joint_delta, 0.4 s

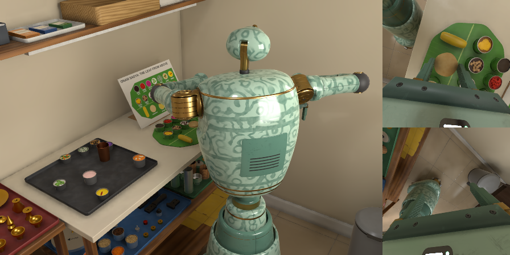R joints 36 87 -44 128 107 -95 70, 339 -389 92, 0 0 -100, 0 -100 0, 110. L joints 85 14 -89 75 134 -134 68, 481 103 87, -27 26 -93, 68 73 0, 56. Torso joints 304. Base. Camera -1211 535 994, 85 -21 -47, -25 -97 -3

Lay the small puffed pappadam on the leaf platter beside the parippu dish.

R500500500500500501500500 L482502508497473512485498 B500500500
